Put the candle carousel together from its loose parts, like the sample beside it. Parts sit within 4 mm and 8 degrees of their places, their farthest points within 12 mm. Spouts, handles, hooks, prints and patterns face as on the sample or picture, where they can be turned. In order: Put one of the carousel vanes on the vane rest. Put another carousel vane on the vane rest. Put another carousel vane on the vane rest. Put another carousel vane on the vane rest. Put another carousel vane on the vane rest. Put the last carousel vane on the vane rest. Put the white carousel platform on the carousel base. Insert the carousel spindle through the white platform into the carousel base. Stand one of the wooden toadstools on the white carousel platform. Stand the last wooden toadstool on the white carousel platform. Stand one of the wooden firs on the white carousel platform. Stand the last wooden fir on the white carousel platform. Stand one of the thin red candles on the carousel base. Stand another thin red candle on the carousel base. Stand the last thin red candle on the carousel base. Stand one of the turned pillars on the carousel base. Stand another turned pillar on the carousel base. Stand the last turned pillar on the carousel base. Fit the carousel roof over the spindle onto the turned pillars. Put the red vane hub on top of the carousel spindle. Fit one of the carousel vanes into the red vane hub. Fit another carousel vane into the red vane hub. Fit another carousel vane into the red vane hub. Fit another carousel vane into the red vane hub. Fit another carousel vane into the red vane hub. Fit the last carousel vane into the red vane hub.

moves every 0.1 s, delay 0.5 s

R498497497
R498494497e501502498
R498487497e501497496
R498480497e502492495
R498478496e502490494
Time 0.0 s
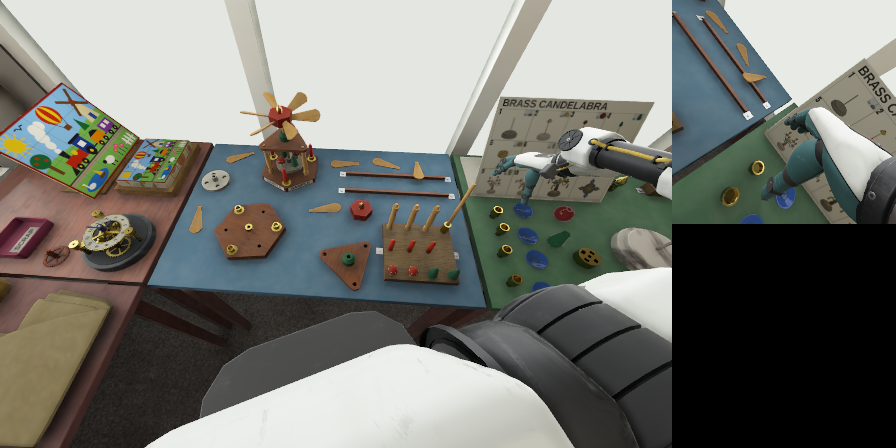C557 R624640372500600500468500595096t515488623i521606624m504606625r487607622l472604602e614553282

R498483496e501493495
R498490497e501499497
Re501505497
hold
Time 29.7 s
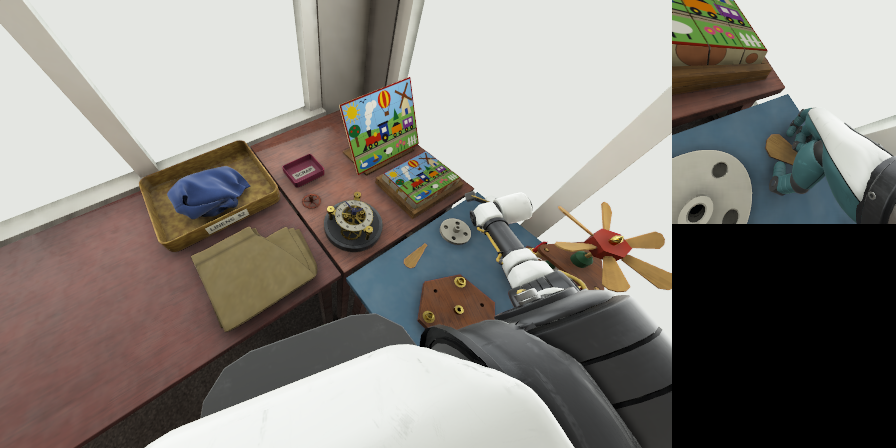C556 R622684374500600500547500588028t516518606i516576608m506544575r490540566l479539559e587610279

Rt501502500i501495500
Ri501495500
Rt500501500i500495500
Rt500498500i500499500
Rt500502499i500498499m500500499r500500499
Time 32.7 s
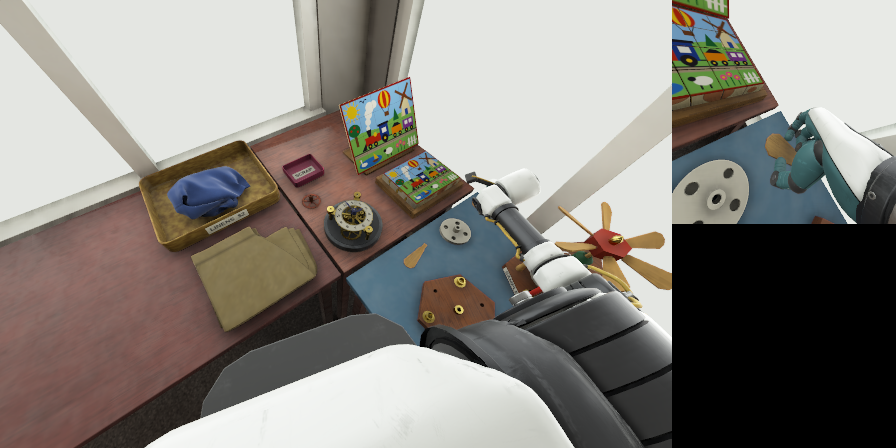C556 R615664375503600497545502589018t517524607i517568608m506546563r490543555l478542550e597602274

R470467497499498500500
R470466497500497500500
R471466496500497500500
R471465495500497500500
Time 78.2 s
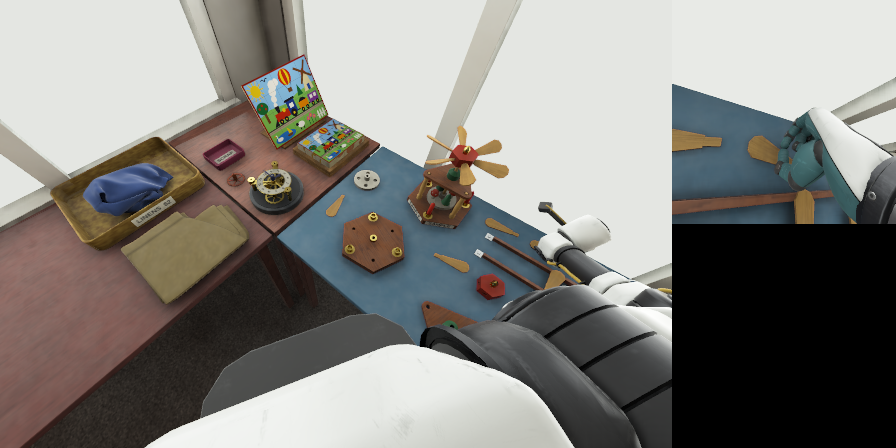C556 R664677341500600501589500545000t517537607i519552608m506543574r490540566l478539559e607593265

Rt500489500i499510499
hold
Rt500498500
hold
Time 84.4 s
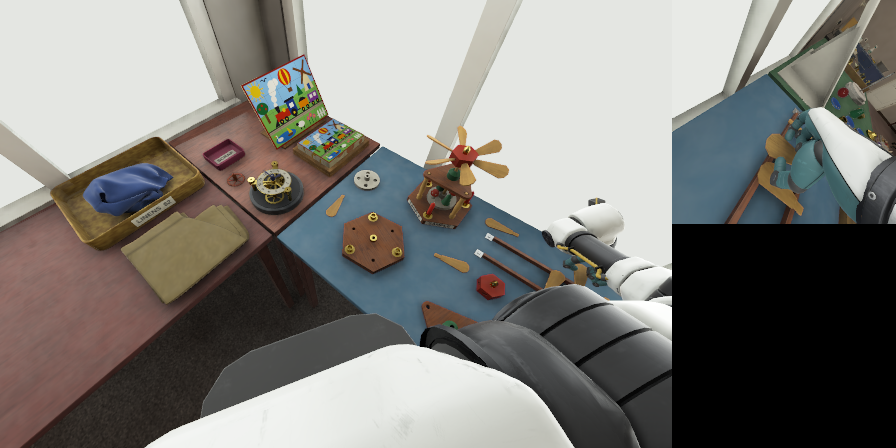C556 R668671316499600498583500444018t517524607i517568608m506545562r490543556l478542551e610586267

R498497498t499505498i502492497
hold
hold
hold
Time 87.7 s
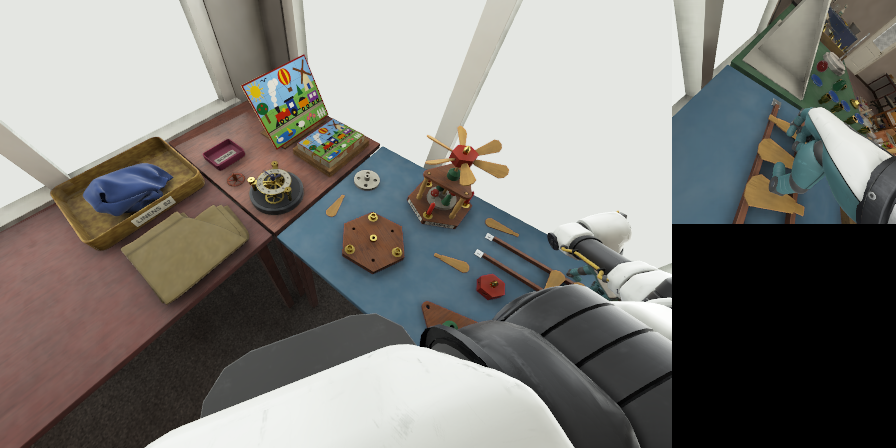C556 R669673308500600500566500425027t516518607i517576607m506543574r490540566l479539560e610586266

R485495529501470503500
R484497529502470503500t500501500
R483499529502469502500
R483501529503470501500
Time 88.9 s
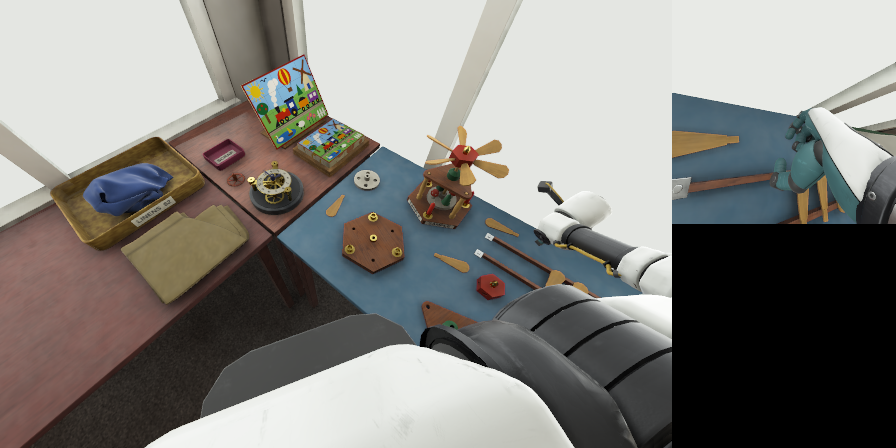C556 R653667344492600495592509539020t517522606i517571607m506543574r490540566l479539560e614578266

R489504510501492498500
R491502506501495499500
hold
hold
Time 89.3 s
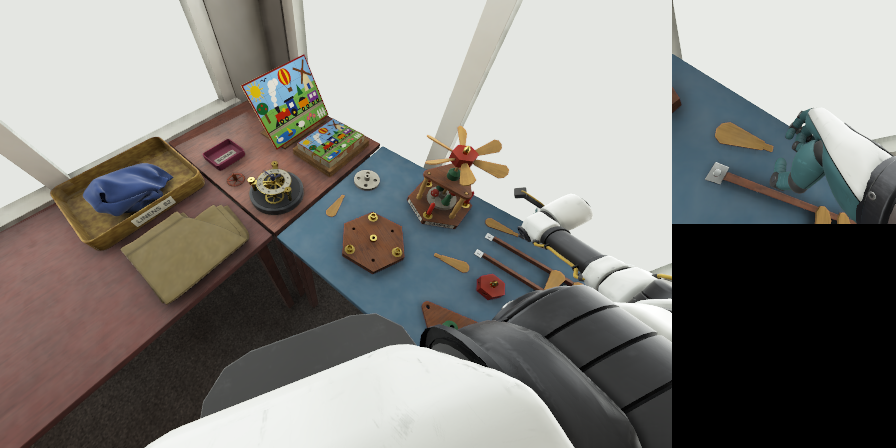C556 R644672358498600499566502575020t517522606i517571607m506543574r490540566l479539560e606593268

R499498499
hold
hold
hold
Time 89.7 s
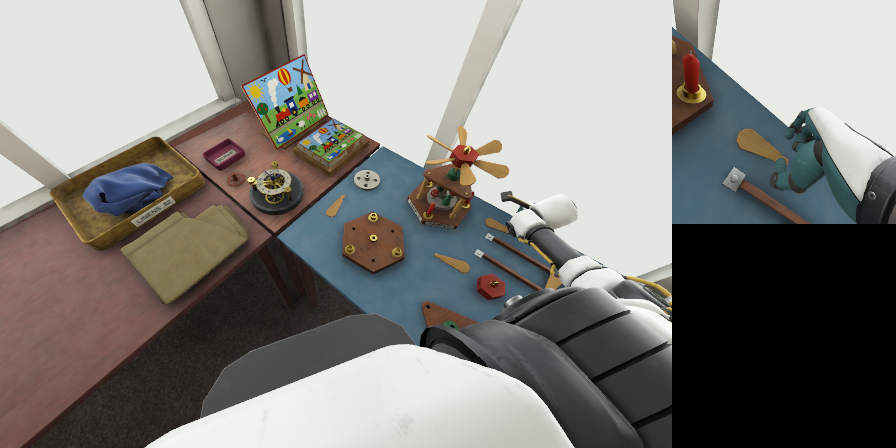C556 R640674362500600500557500582020t517522606i517571607m506543574r490540566l479539560e603597269

hold
R499498499
R499499499
hold
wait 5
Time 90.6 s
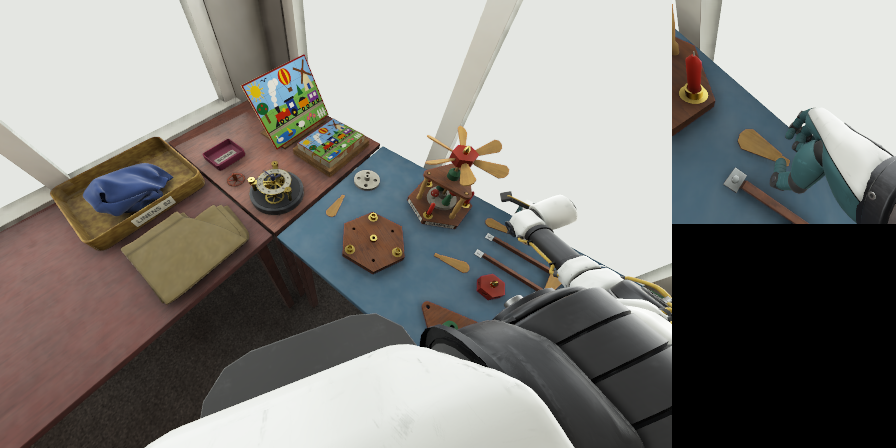C556 R640674362500600500557500582020t517522606i517571607m506543574r490540566l479539560e603597269

R499506499500501499500
R500515499
R499517499
R498514500
R498509500
R498505499
R499502498
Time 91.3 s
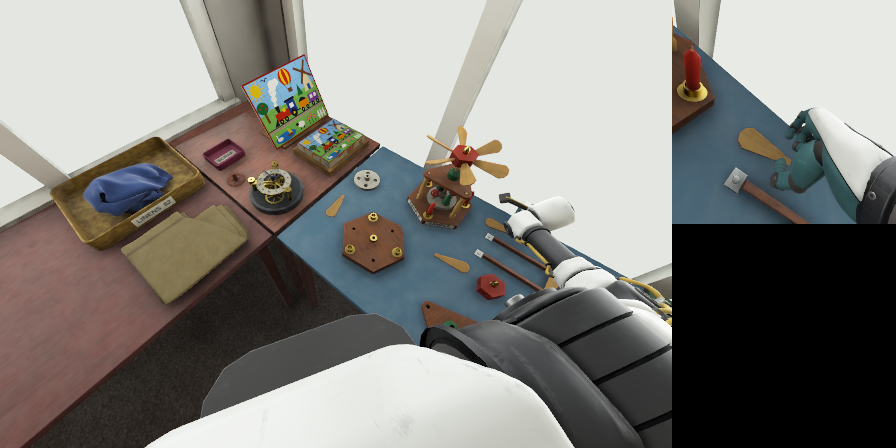C556 R640677362500600500558500581020t517522606i517571607m506543574r490540566l479539560e602598270

hold
hold
Rt501505500i501495500
hold
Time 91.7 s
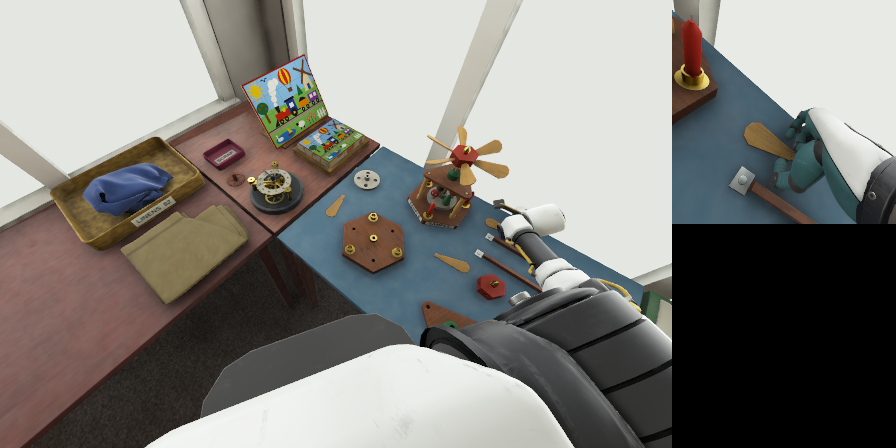C556 R640683362500600500558500581020t517522606i517571607m506543574r490540566l479539560e596604273

Ri500495500
Rt500502500i500495500
Ri500495500
Rt500502500i501495500
Rt500503500i500495500
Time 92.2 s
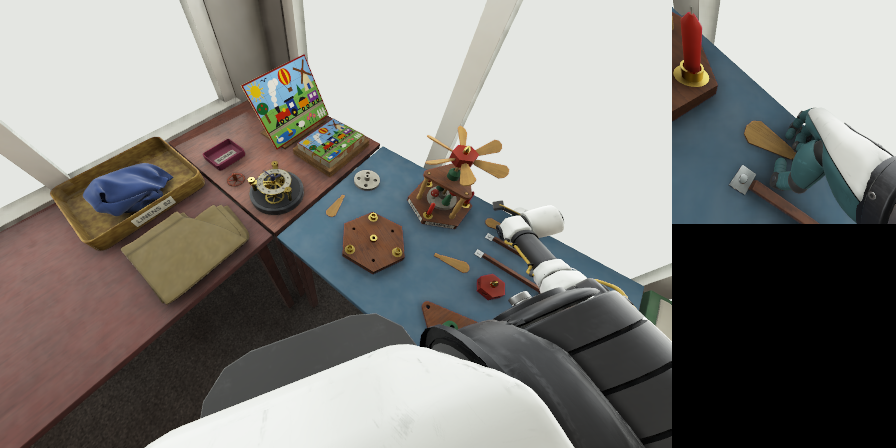C556 R640684362500600500558500581016t517525606i517568607m506543574r490540566l479539560e596604273

Rt500501500i500499500
Rt500502499i500498499m500500499r500500499l500500499
Rt501504498i501495497m500500497r500500497l500500498
Rt500505498l501500497
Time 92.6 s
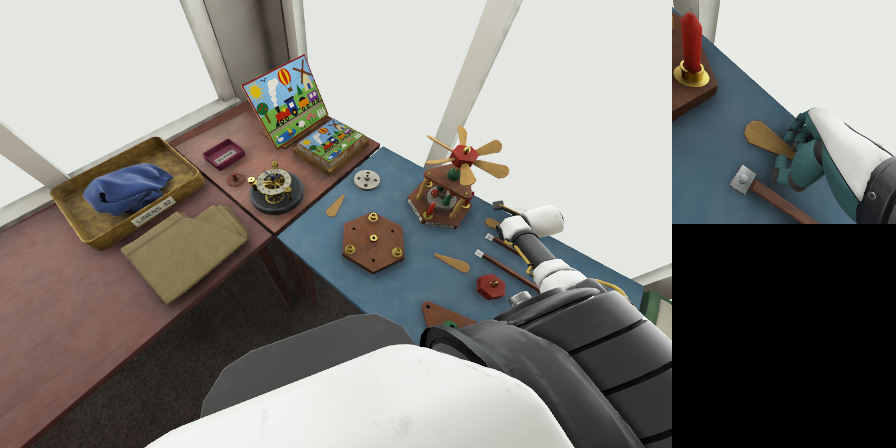C556 R640684362500600500558500581010t517528606i518563608m506543574r490540566l479539560e596604273

R499495500t500506498i501493497m500500497r500500497
R498490500m500500497r500500497l501500497
R498485500m500500497r500500497
R499482499m500500497r500500497l500500498
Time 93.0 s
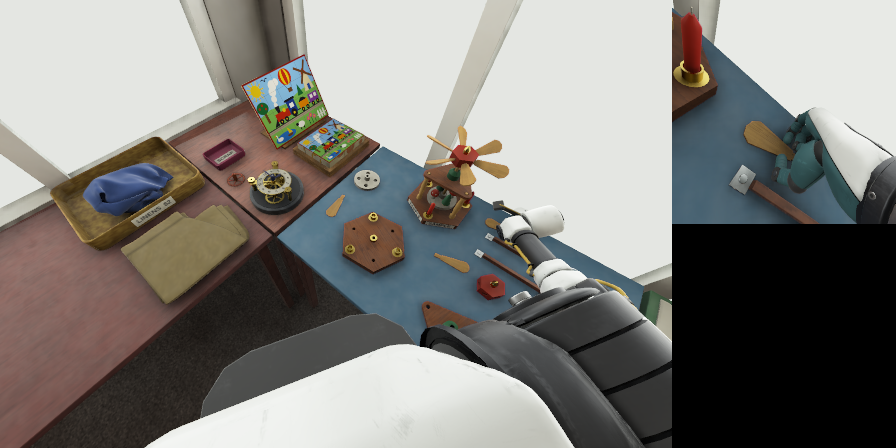C556 R640684362500600500558500581009t517529607i518562608m506543574r490540566l479539559e596604273

R499479499t500506497m500500497r500500497l500500498
R499479499
R499486499m500500497r500501498l500501498
hold
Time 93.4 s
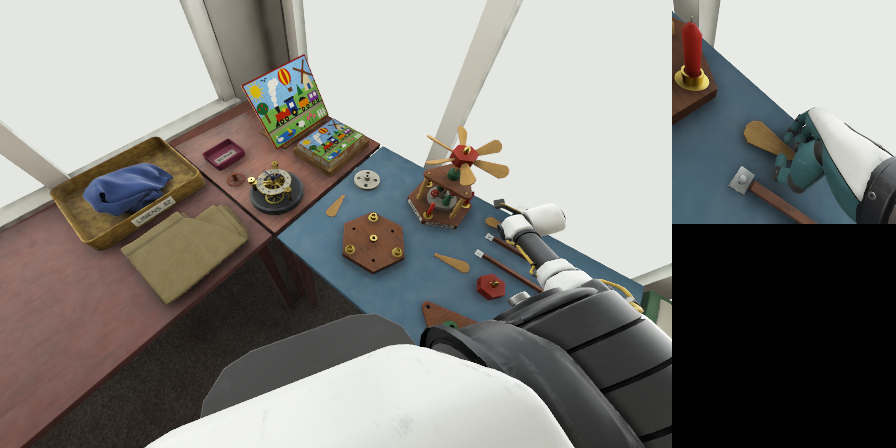C556 R640681362500600500558500581009t518529607i518562608m506544569r490540562l480539556e597603272

hold
R498498500m500501498r499501499l500501499
R499497498500502500500
R505496488500510502500
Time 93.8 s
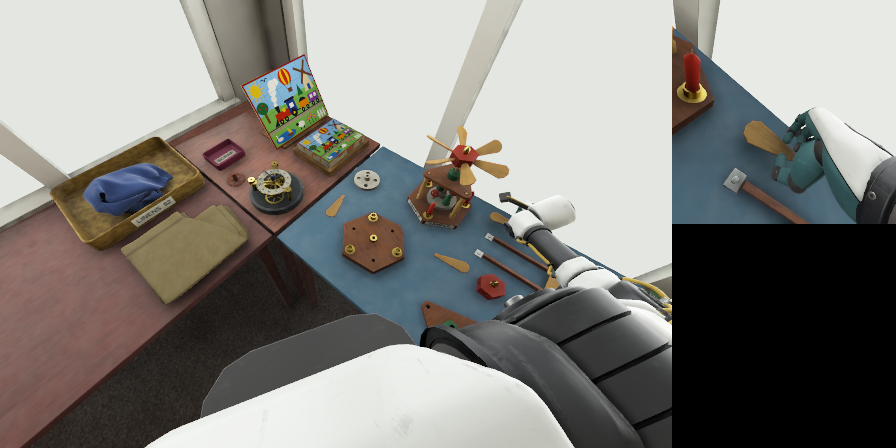C556 R640674362501600500558499581009t518529607i518562609m506544566r491540559l479539553e602598269

R511495477500519503500m500501500r500501499l500501499
R510494473499526503500
R506494474498531502500
R502494476497533502500r500502499
R499495476497533501500
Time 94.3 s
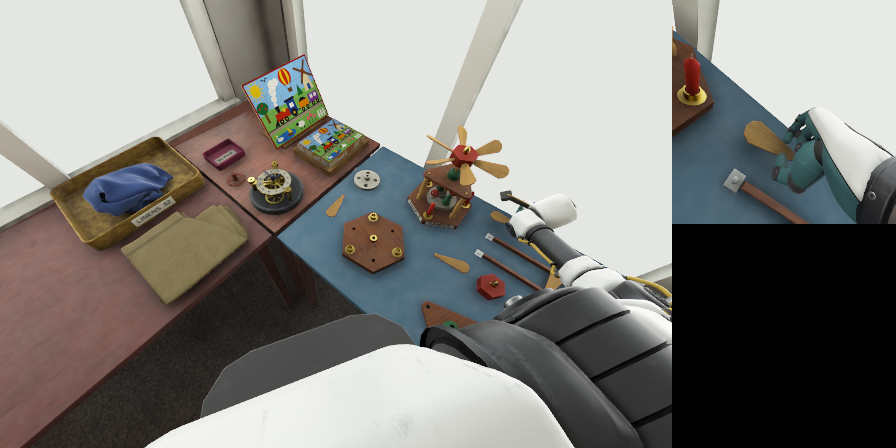C556 R641673362500600500560500580009t518529607i518562609m507545563r490541557l479541552e605595268

R498495477498532500500
R498495476498532499500
R497495475498533499500
R496496475499533499500
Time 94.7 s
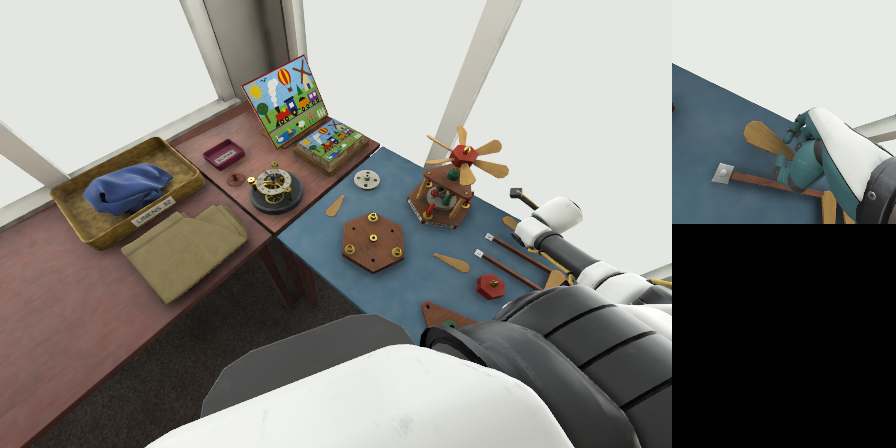C556 R644672352496600500584503555009t518529607i518562609m506545563r490542556l478542551e608590265

R496497475499533499500
R496498476499533498500
R495499476499531498500
R495501478499529498500
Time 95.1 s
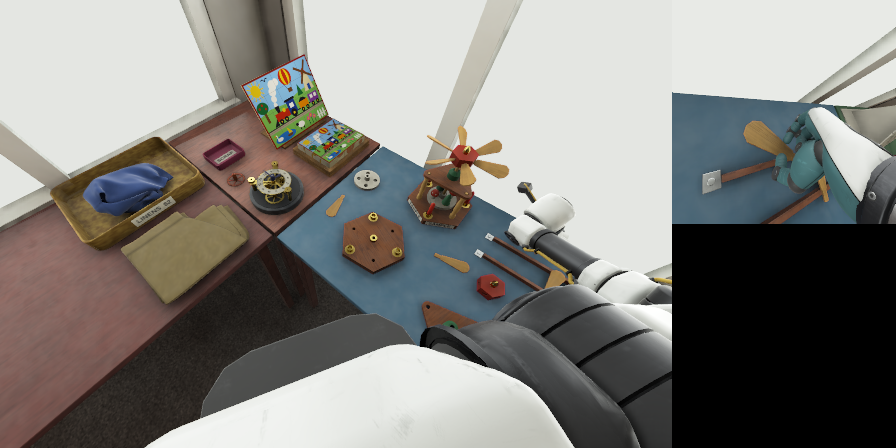C556 R644671342495600499599505510009t518529607i518562609m506545563r490543556l478542551e609589264

R496503482499523499500
R496504486500516499500
R497503491500511499500
R498502494500507500500
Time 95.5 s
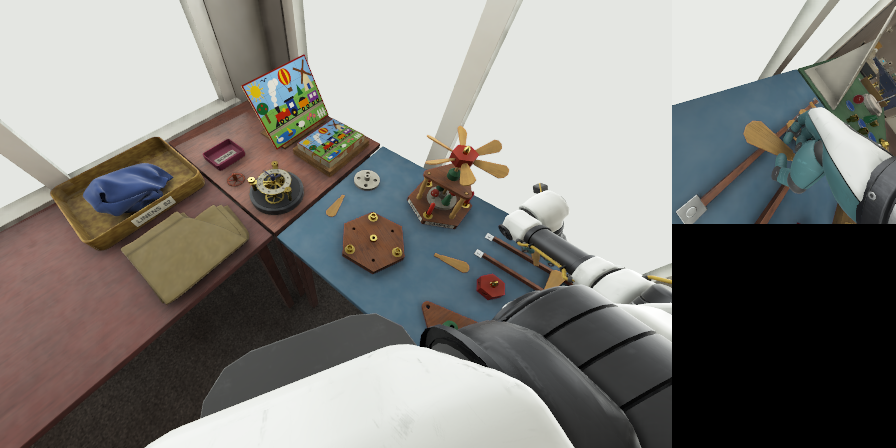C556 R643670332498600500592502462009t518529607i518562609m506545563r490543556l478542551e608591266

R498500497500503500500
R499499499
hold
hold
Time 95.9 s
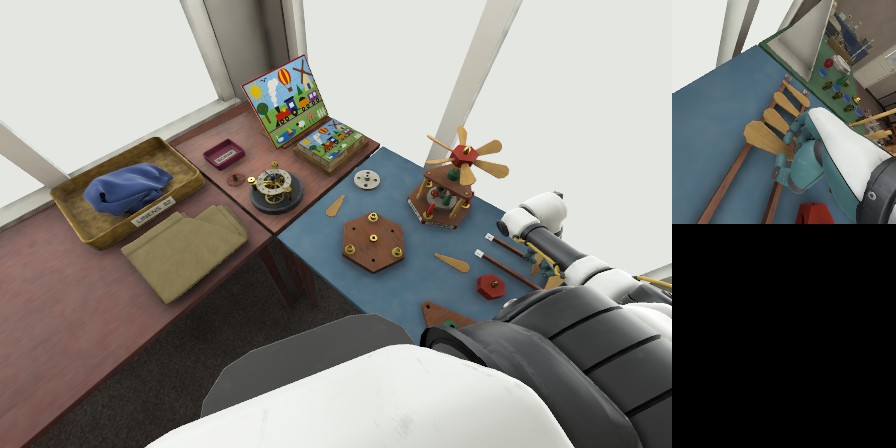C556 R642672324500600500574500433009t518529607i518562609m506545563r490543556l478542551e606593266

hold
hold
R499506499500499500500
R499514498500498500500
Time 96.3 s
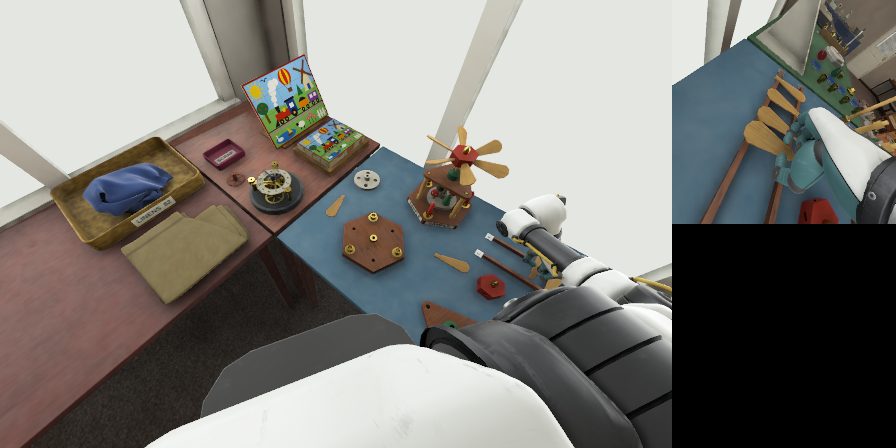C556 R642673322500600500570500428009t518529607i518562609m506545563r490543556l478542551e605594266

R499515498500498499500
R499509499t500504497i501494497
R498504499t500501499i500498499
Rt500499500i500501500
R499498500t500496500i500503500
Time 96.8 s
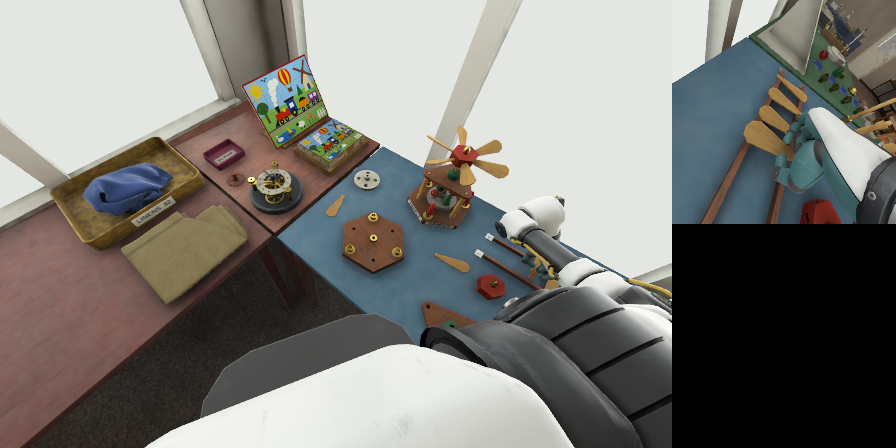C556 R642676322500600500570500429009t518529607i518562609m506545563r490543556l478542551e605596267

Rt499494500i499506500
Rt499494500i499509500m500499505r500498504l500499504
Ri499506499m500498507l500499503
Rt500499499m500498507r500498507l501498505
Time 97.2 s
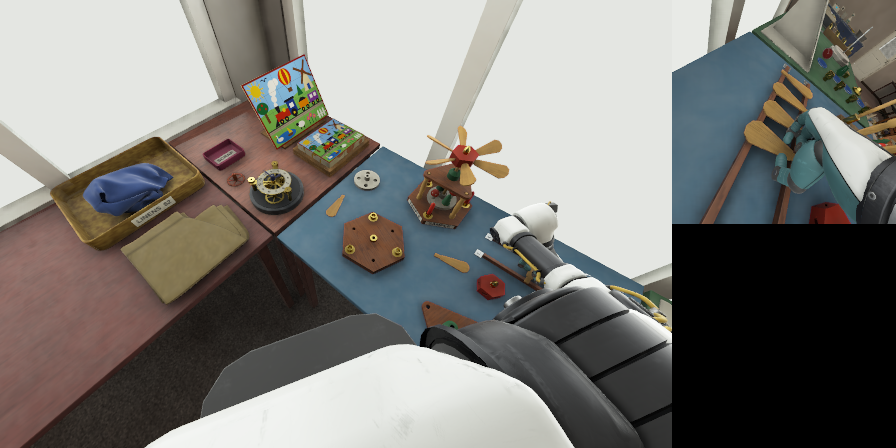C556 R642680322501600500571500430010t518529607i518562609m506545563r490543556l478542551e601601267

R499497499m500500506r500499504l500500503
R499490499m500500504r500500504l500500503
R499483500m500500503r500500502l500500503
R499481500r500500502l500500502
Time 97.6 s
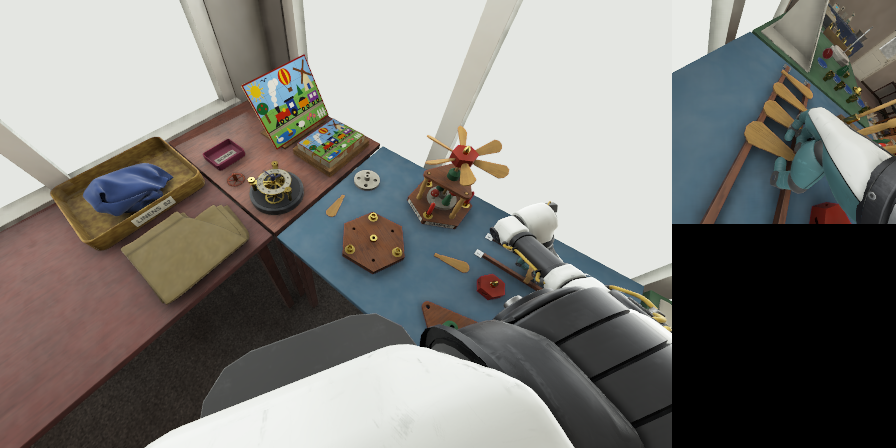C556 R642680322501600500571500430019t517523607i517570609m506544566r490542558l478541553e601601267

R499484500r500500502
R499490500l501500501
R499495500r500499501
hold
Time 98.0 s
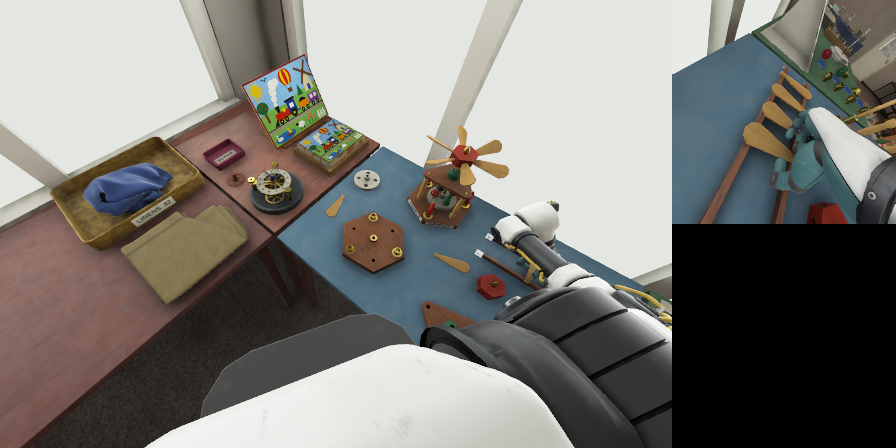C556 R642678322501600500571500430020t517523606i517571608m506543573r490541563l478540557e602600266

Rl500499501
R497497500499498500500t500497500i500503500
R490492503498491500500
R482488506498482499500
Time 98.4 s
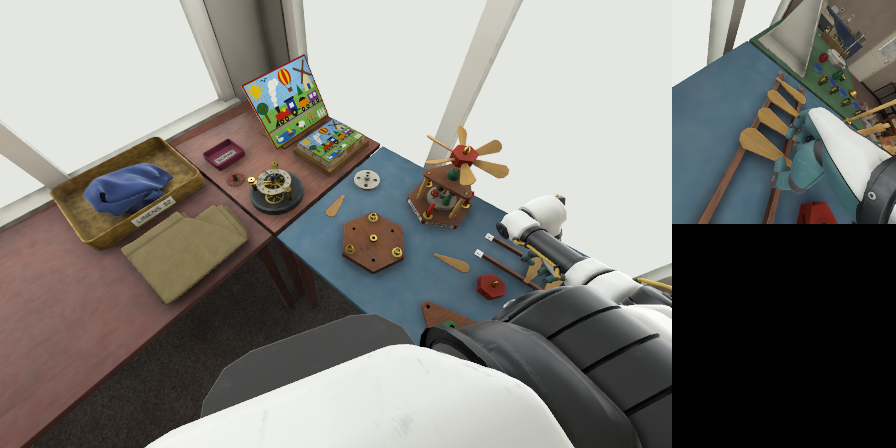C556 R642673322501600500571500430020t517523606i517571608m506543574r490541566l479540559e606593266

R475490508498475499500
R471496507498471500500
R469500506499470500500
R468501506500470500500
R468501506500470501500
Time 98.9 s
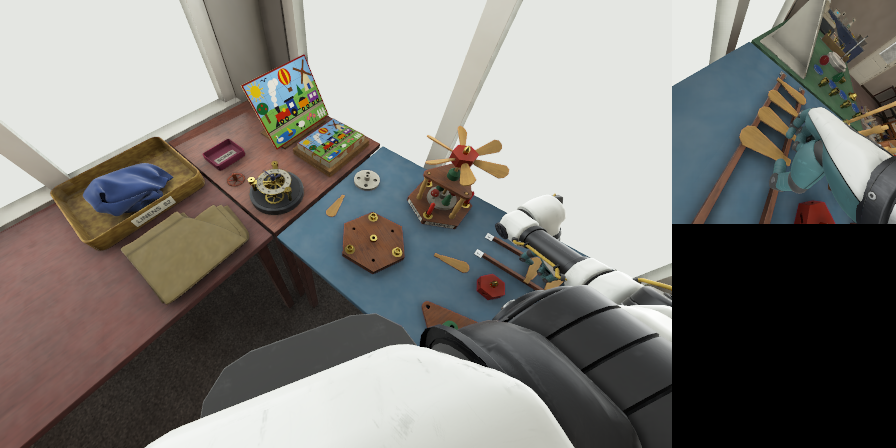C556 R640672322500600499575499434023t517521606i517573608m506543574r490540566l479539560e607593265

R468500506500469501500
R468500506500470501500
R467500507500470501500
R467500507499470501500
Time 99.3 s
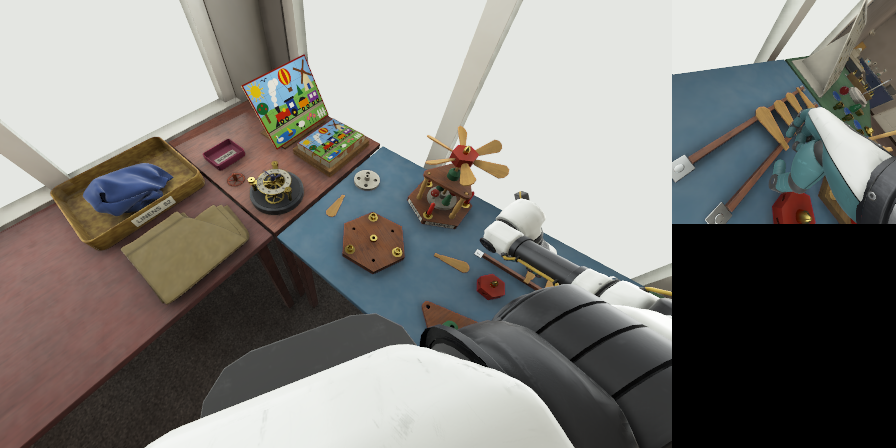C556 R628670326503600497597497475024t517520606i517574608m506543574r490540566l479539560e609591258

R467499507500470501500
R466499507500470501500
R467499506500470501500
R470501505500472501500
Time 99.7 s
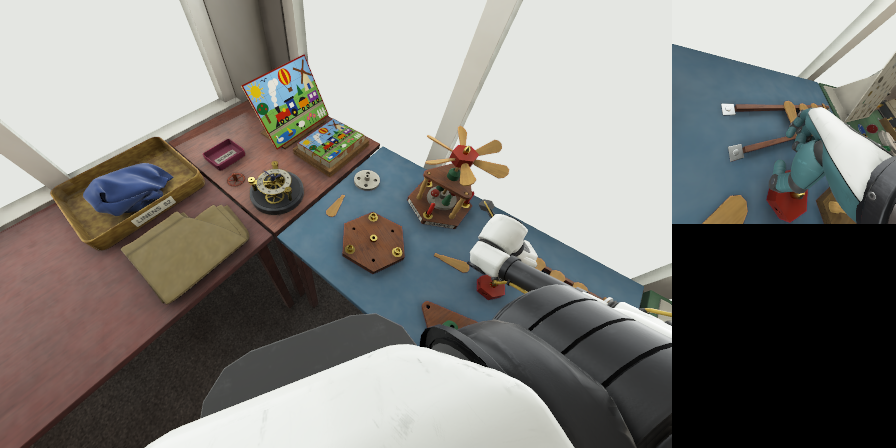C556 R616670328503600498599498514024t517520606i517574608m506543574r490540566l479539560e609592253

R472502505501475502500
R479505504501481502500
R485506502500486501500
R490506501500490501500
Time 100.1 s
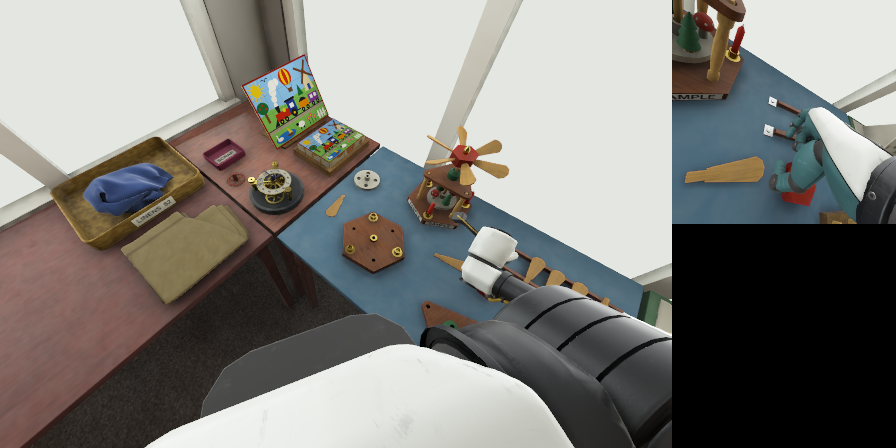C556 R600671332503600498580499560024t517520606i517574608m506543574r490540566l479539560e607594246

R493505501500494501500
hold
R498500500
R499499500
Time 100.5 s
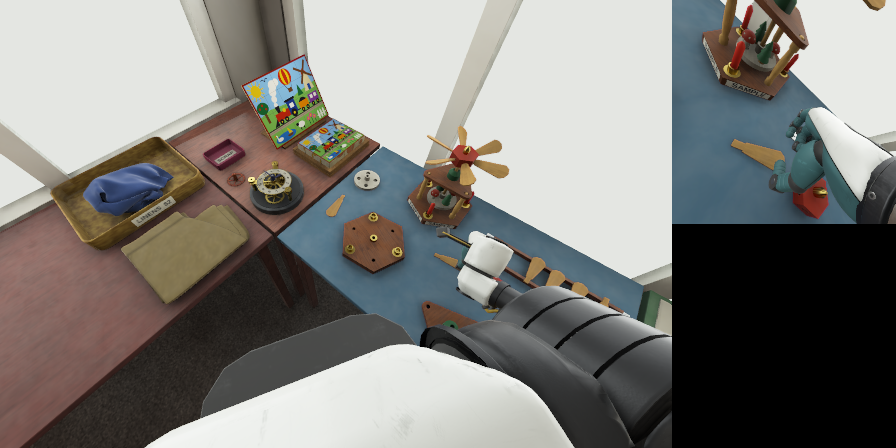C556 R591672333501600500557499582024t517520606i517574608m506543574r490540566l479539560e606596243

hold
hold
hold
R499499501
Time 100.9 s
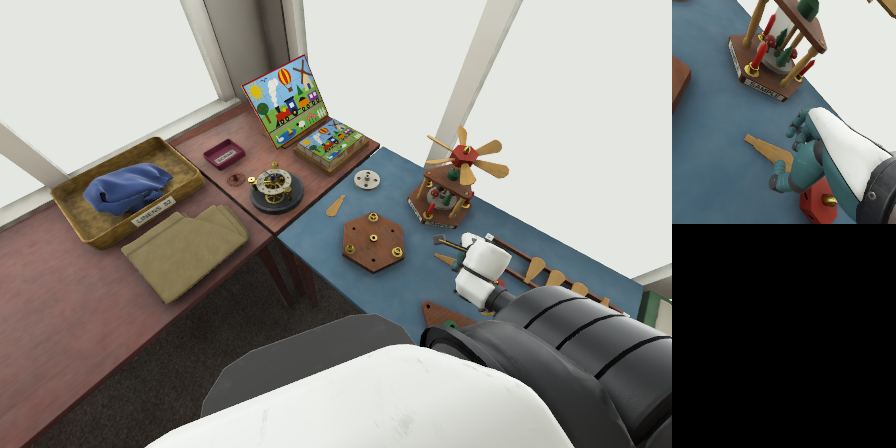C556 R588674334500600500548500588024t517520606i517574608m506543574r490540566l479539560e604598241

R499500502
hold
hold
hold
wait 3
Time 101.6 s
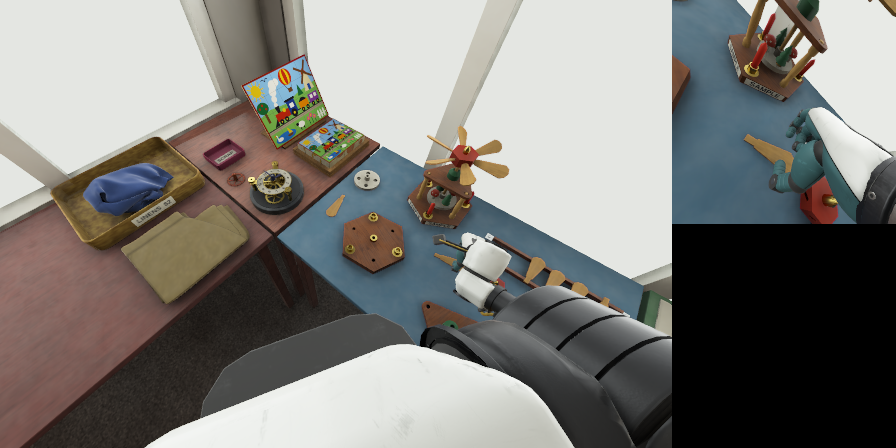C556 R588675334500600500549500587024t517520606i517574608m506543574r490540566l479539560e604598241

R499507501
R500516501501499500500
R500517500
R499514500
R499510500
R499507500
hold
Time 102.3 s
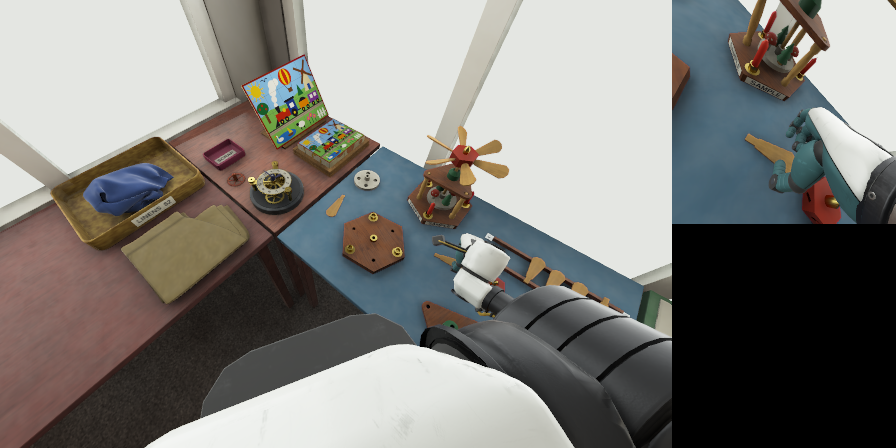C556 R588677334500600500549500587024t517520606i517574608m506543574r490540566l479539560e603600241

hold
hold
Rt500504500i500495500
hold
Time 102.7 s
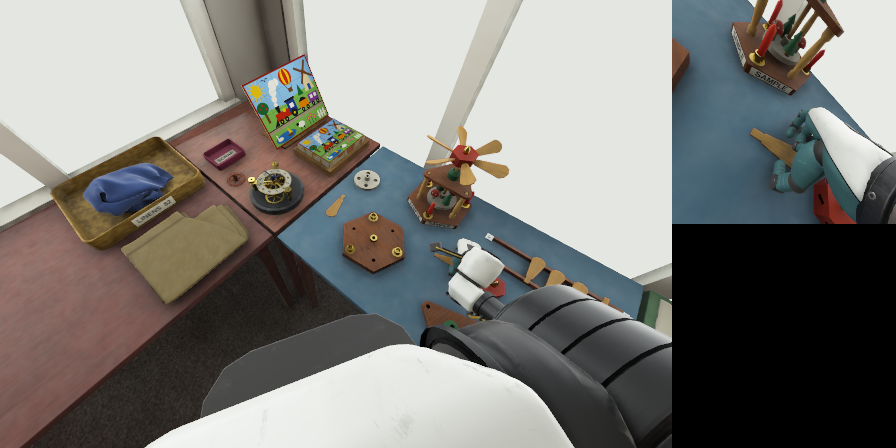C556 R589683334500600501548499588024t517520606i517574608m506543574r490540566l479539560e597606239

Ri500495500
Rt500503500i501495500
Ri501495500
Rt500502500i500495500
Rt500503500i500495500
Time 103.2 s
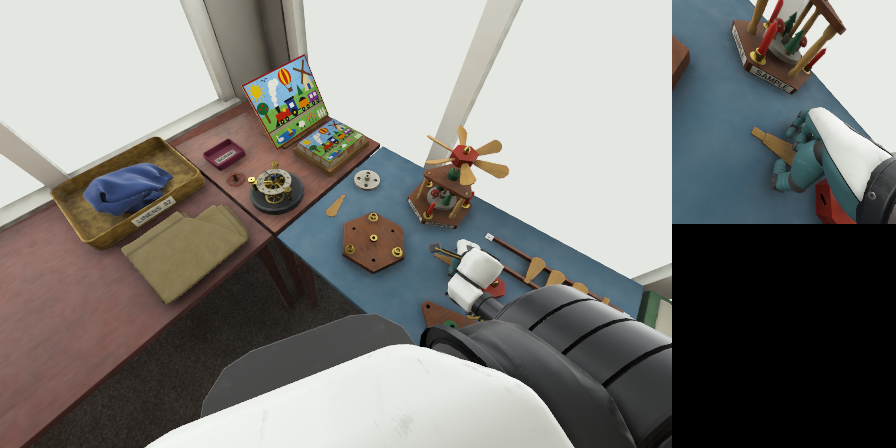C556 R589684334500600501548499588020t517522606i517570608m506543574r490540566l479539560e596607238

Rt500500499i500499499
Rt500503499i500497498m500500498r500501498l500500498
Rt500505498i501495497m500500497r500500497l501500497
R499497501m500500497r500500497
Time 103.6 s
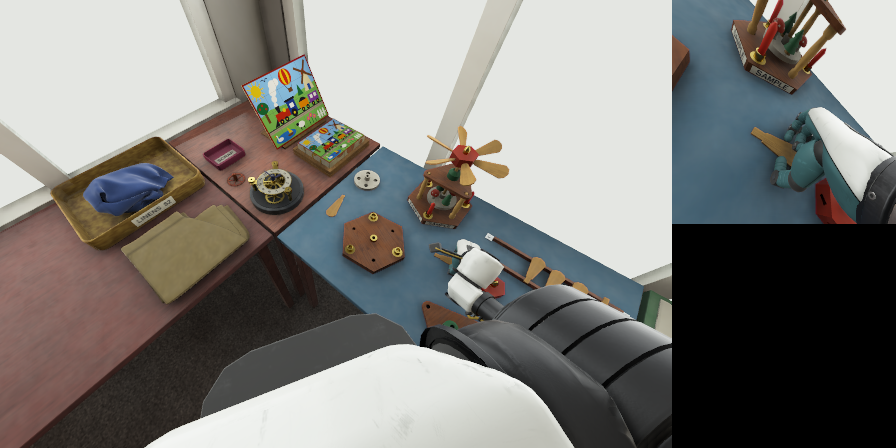C556 R589684334500600501548499588014t517525606i518565608m506543574r490540566l479539560e596607238

R499494501t500505498i501493497m500500497r500500497l501501497
R498489500m500500497r500500497
R498485500m500500497r500500497l500500498
R499482501m500500497r500500497l500500498
R499479501
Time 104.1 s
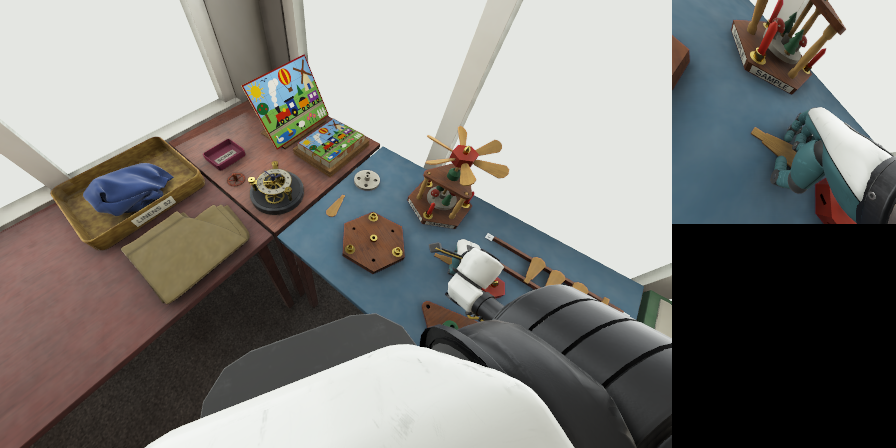C556 R589684334500600501548499588014t517526607i517566608m507543572r490540564l479539558e596607238

R498483501m500500497r500501497l500501498
R499491500
R499497500
Rm500501498r499501499l500501498
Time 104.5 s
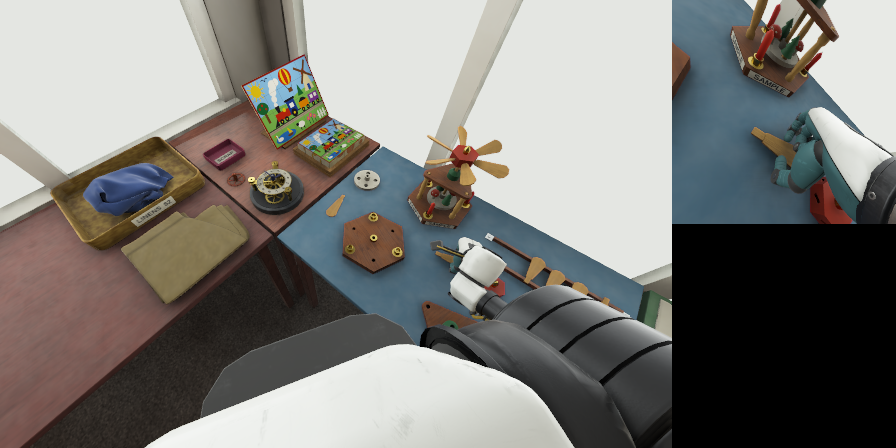C556 R589680334500600501548499588013t517526607i517566608m507543568r490540561l479540555e600604239

hold
R501497506497496499500
R506494514491490499500m500501499r500501499
R512494521486484499500
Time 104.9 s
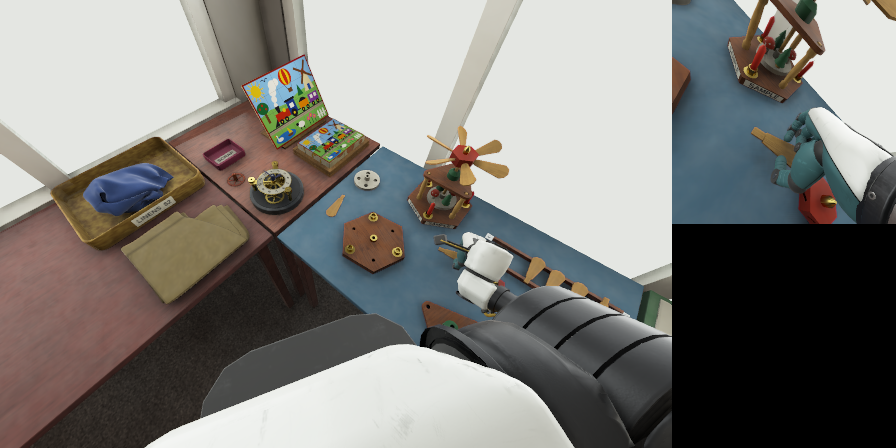C556 R589674334500600501548499588013t517526607i517566608m507543565r491541557l479540553e606596242

R518497524484479500500
R521499523484477501500
R522499519487477503500
R522499515489476504500
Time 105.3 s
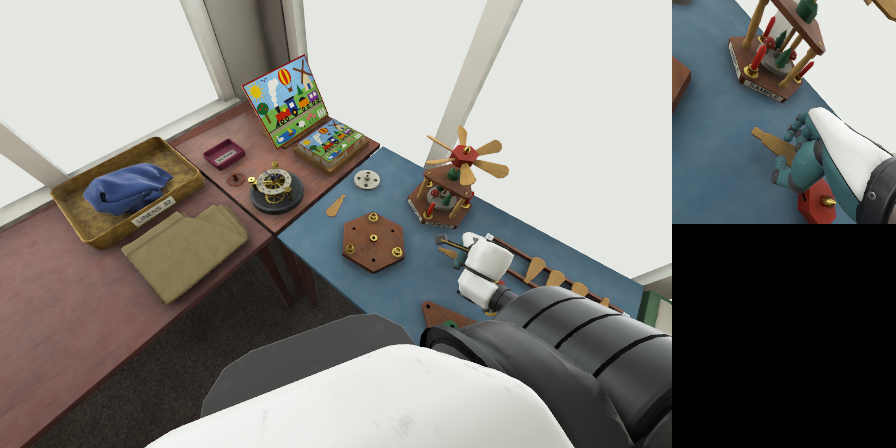C556 R589673335500600499546501589014t517526607i517566608m507544563r490542557l478541551e606595243

R522499511493476505500
R521499508496476507500
R521498506499476508500
R521496505502476508500
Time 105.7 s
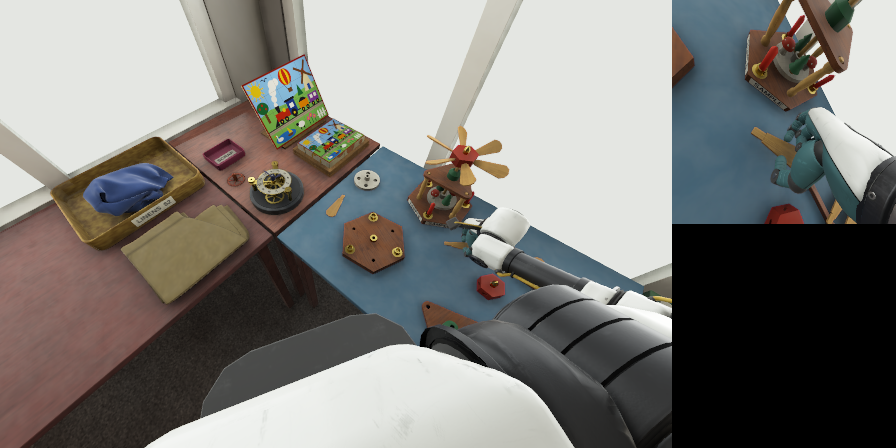C556 R596673342503597478520521596014t517526607i517566608m507545563r490542556l478541551e611587258

R520495501505476507500
R519495498508475507500
R519495495511476507500
R517496492512478507500
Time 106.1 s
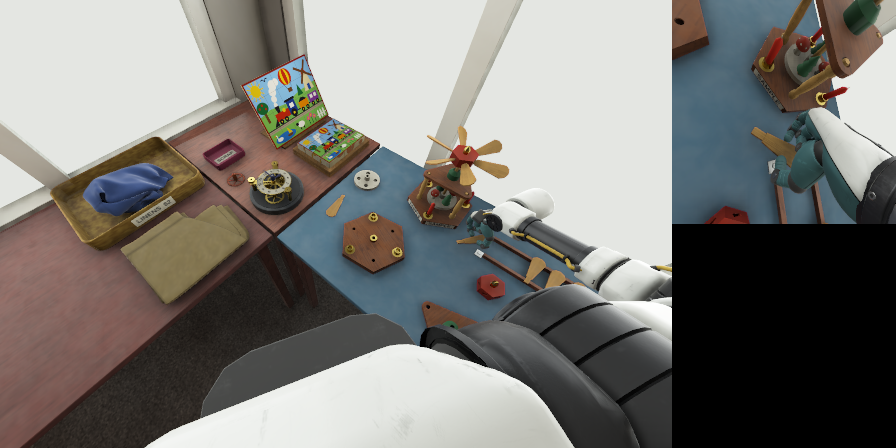C556 R608673348505595468479532592014t517526607i517566608m507545563r490542556l478541551e611585269

R514497491512481506500
R509500492511486504500
R505503493508491502500
R502503494505494501500
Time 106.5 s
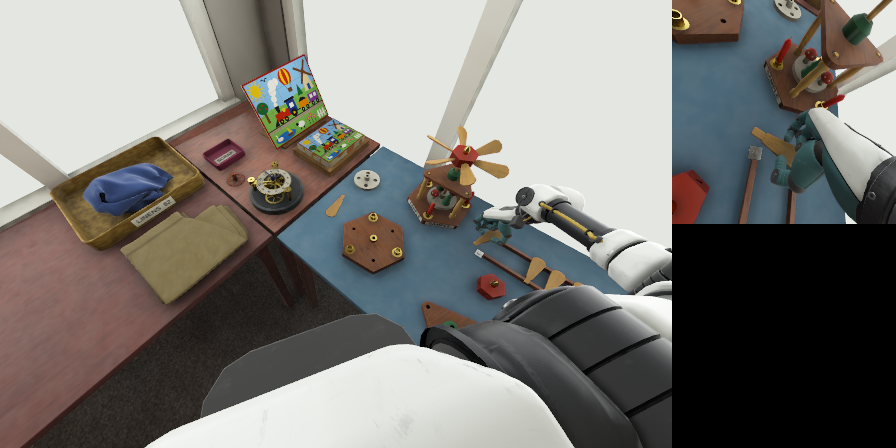C556 R616672349505597476449523583014t517526607i517566608m507545563r490542556l478541551e611582272

R500502496503496500500
hold
R498498499500500500500
hold
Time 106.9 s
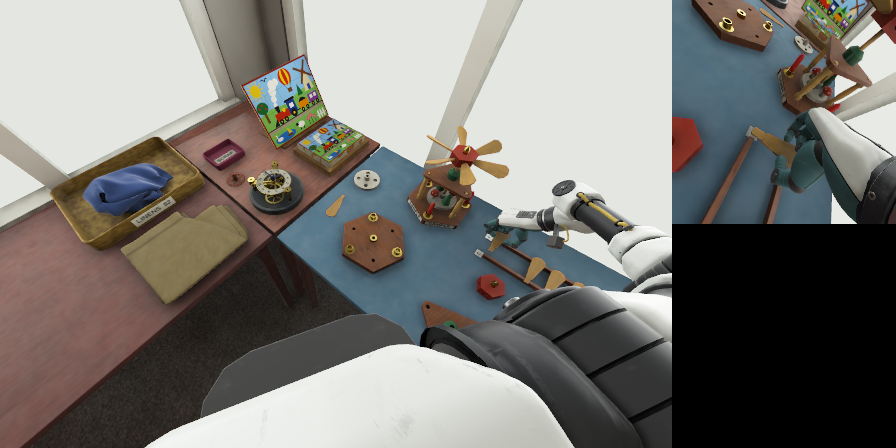C556 R622672347501600495427504569014t517526607i517566608m507545563r490542556l478541551e611581274

hold
hold
hold
R498497498
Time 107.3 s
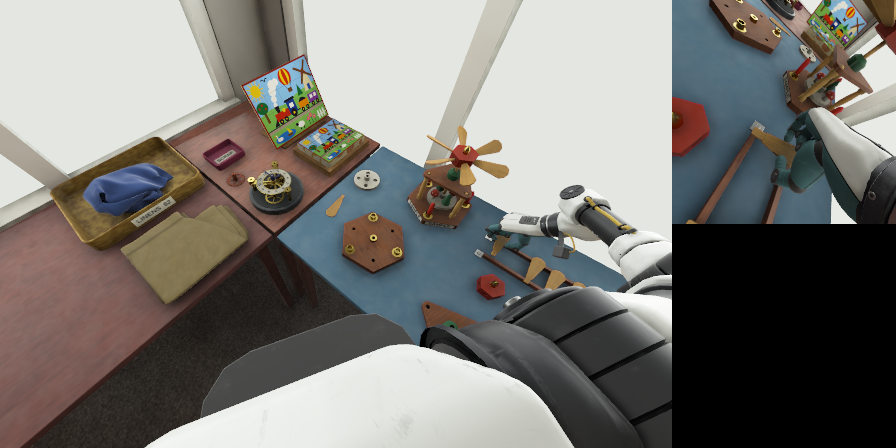C556 R623674345500600500423500564014t517526607i517566608m507545563r490542556l478541551e610582274

hold
R499497498
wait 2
R499506499501499500500
R499514500501498500500
R497515500
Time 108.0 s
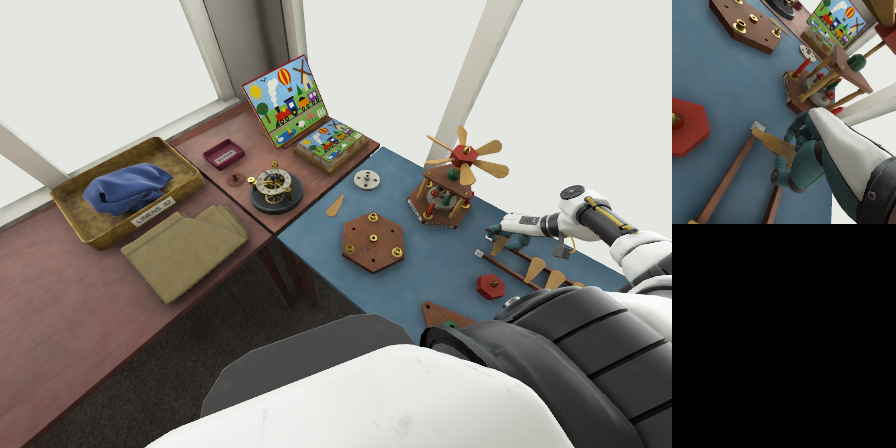C556 R623674345500600500423500564014t517526607i517566608m507545563r490542556l478541551e610582274

R497509499t499504498i501495498
R498504499t500501499i501498499
Rt500499500i500501500
Rt500496500i500503500
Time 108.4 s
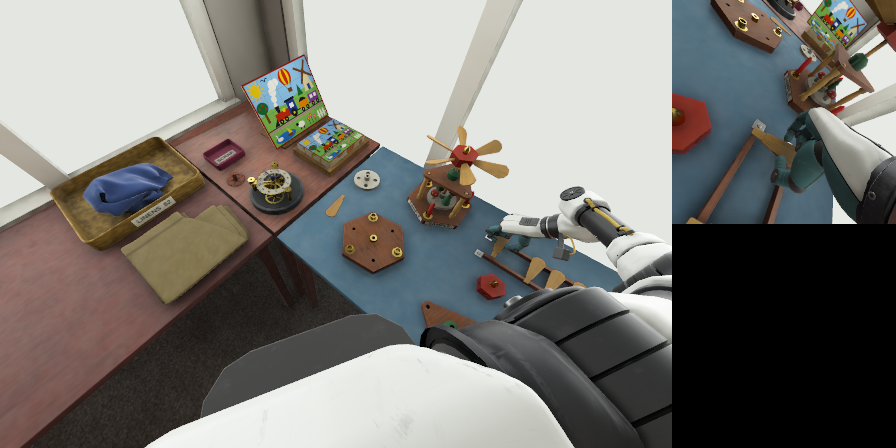C556 R624676345500600501423500563014t517526607i517566608m507545563r490542556l478541551e609583274

Rt499494501i499505500
Rt499494500i499508500m500499505r500500503l500500503
Rm500498507r500499504l500499503
Rt500499499i499503499m500499508r500498507l501498506
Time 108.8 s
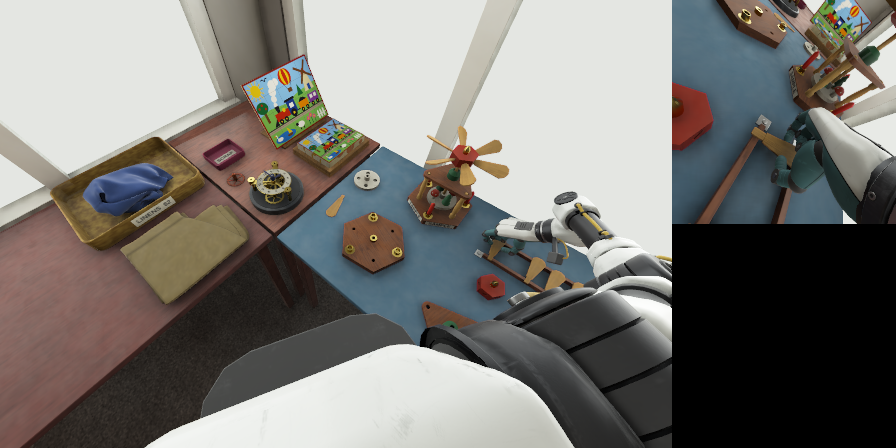C556 R624680345500600501422499563014t517526607i518566608m507545563r490542556l478541551e605590277

R498496498m500500506r500500504l500499504
R498489499m500500504r500500504l500500503
R498482499m500500503r500500502l500500502
R499480499r500500502
